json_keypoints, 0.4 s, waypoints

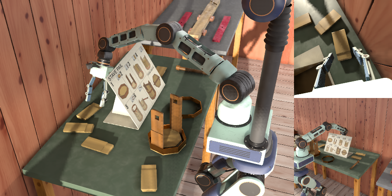R 701 -18 865, 10 46 -88, 98 -19 1, 77. Base. Camera -91 1204 1856, 32 -76 -57, -93 -37 -3
{"arm": {"points": [689.3, -73.0, 970.8, 653.3, -8.6, 864.5, 748.3, -27.2, 865.2]}, "base": [0.0, 0.0, 0.000]}

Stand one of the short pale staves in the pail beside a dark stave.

{"arm": {"points": [689.0, -72.4, 956.3, 652.8, -8.1, 850.0, 747.9, -26.4, 850.7]}}
